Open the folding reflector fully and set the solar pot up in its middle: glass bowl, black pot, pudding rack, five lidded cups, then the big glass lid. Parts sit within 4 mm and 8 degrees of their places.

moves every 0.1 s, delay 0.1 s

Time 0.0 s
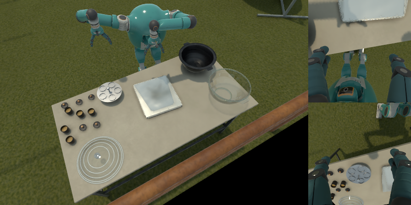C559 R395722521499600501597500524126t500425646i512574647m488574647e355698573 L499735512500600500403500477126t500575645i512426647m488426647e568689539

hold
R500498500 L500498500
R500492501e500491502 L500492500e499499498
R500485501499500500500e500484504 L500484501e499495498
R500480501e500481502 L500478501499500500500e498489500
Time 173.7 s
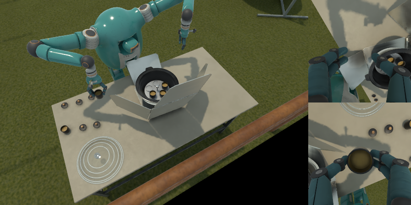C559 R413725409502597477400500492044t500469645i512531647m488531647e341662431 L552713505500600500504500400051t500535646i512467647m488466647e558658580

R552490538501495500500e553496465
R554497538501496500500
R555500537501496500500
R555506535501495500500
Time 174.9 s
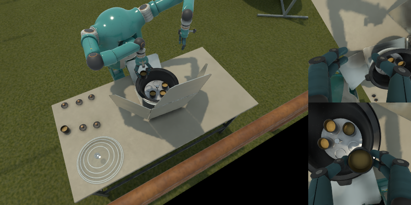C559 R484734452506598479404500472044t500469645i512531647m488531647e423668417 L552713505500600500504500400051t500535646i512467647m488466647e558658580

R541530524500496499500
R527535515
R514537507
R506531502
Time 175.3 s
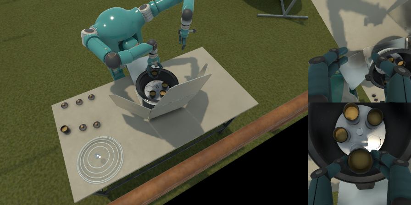C559 R501747462507597478405500468044t500469645i512531647m488531647e441676427 L552713506500600500504500400051t500535646i512467647m488466647e558658580

R501521501
R500510500500499500500
hold
hold
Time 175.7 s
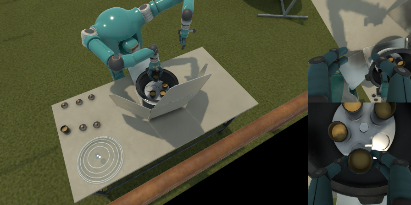C559 R503757462507597478405500467044t500469645i512531647m488531647e443683428 L552713505500600500504500400051t500535646i512467647m488466647e558658580

hold
hold
R501499499
R503500498501500500500
R504504498
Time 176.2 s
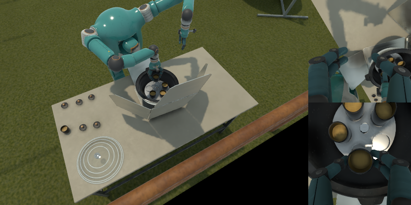C559 R503757462507597479406500467044t500469645i512531647m488531647e443682428 L552713505500600500504500400051t500535646i512467647m488466647e558658580

R503510499
R502516500
R501519500
R500517500
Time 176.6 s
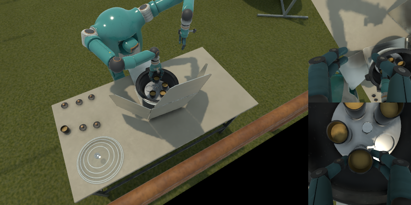C559 R504763462507598479406500467044t500469645i512531647m488531647e444687428 L552713505500600500504500400051t500535646i512467647m488466647e558658580

R500512500
R500506500
hold
hold
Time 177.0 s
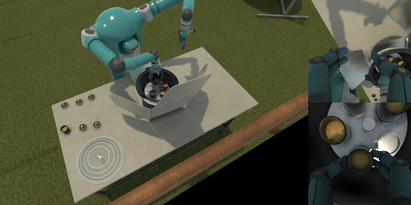C559 R504766462507598479406500467044t500469645i512531647m488531647e444689428 L552713505500600500504500400051t500535646i512467647m488466647e558658580

R499501501
hold
R500503500
R501504500
R500505500
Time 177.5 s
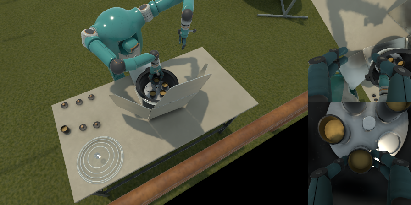C559 R504768462507598479406500467044t500469645i512531647m488531647e444689428 L552713505500600500504500400051t500535646i512467647m488466647e558658580

R500504500
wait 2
Rt500510497i500492498m500491498
Rt500503499i500497499m500497499
Rt500499500i500501500m500501500
Rt500498500i500502500m500502500
Rt500497500i500503500m500503500
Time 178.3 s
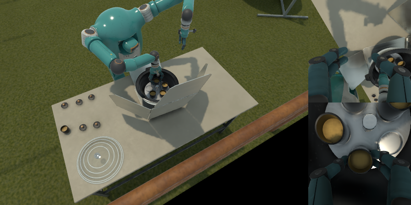C559 R504769462507598479406500467048t500467645i512532647m488533647e444690429 L552713505500600500504500400051t500535646i512467647m488466647e558658580

Rt500496500i500504500m500504500
Rt500488500i500512500m500512500
hold
Rt500491500m500508500
hold
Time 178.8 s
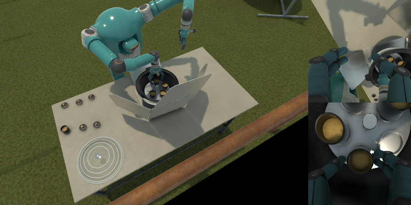C559 R504769462507598479406500467068t500457645i512542647m488543647e444690429 L552713505500600500504500400051t500535646i512467647m488466647e558658580

hold
hold
R500499500
R500492500
R499481499
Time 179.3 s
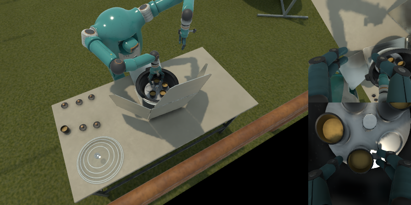C559 R504768462507598479406500467073t500455645i512544647m488544647e444690429 L552713505500600500504500400051t500535646i512467647m488466647e558658580

R497465498
R492452496501501501500e490468493
R480448489
R467453481501502500500
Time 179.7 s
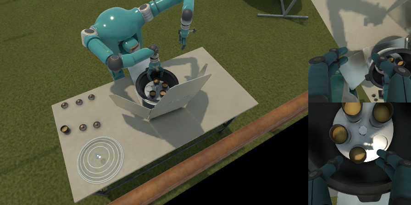C559 R502751460507598480405500468073t500454645i512544647m488544647e442681427 L552713505500600500504500400051t500535646i512467647m488466647e558658580

R455467475502503500500
R447479471502504501500
R444488469502504501500
R443492468502504501500
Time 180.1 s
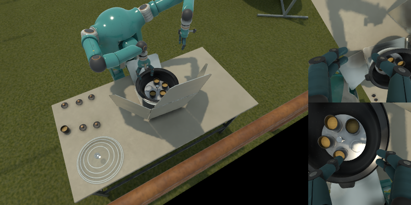C559 R478737447506598482404501473073t500454645i512544647m488544647e414670414 L552713505500600500504500400051t500535646i512467647m488466647e558658580

R443494468502504501500e431492488
R444494468502504501500e428491495
R443495468502504501500e426494503
R443496468502504501500e425495511
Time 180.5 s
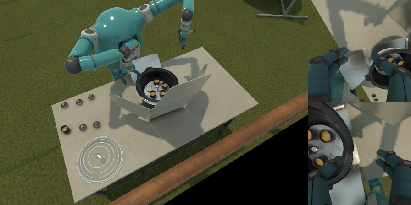C559 R456735436505599485402502478073t500454645i512544647m488544647e391668411 L552713505500600500504500400051t500535646i512467647m488466647e559658580

R443500468502504501500e426497518
R444502467502504501500e430497525
R444504467502504501500e436495531
R444507468502504501500
